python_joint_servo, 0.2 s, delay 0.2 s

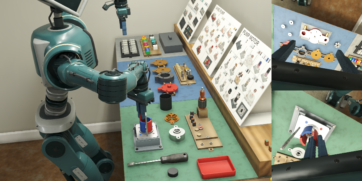R joints 105 65 -115 136 86 -78 36, 314 -233 109, 0 0 -100, -56 83 0, 8. L joints 0 116 18 120 -59 91 -146, 327 349 302, 0 0 -100, 0 100 0, 110. Torso joints 427. Base. Camera 153 -1460 845, 10 89 -45, 98 -15 -8
right.servo_j([1.828, 1.131, -2.000, 2.371, 1.508, -1.355, 0.630])
right.gripper.move(0.008)
left.servo_j([-0.002, 2.033, 0.311, 2.090, -1.022, 1.586, -2.544])
left.gripper.move(0.110)
torso.move(0.427)
base.move(0.000, 0.000, 0.000)

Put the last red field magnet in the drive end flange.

right.servo_j([1.803, 1.137, -2.012, 2.375, 1.474, -1.340, 0.549])
right.gripper.move(0.005)
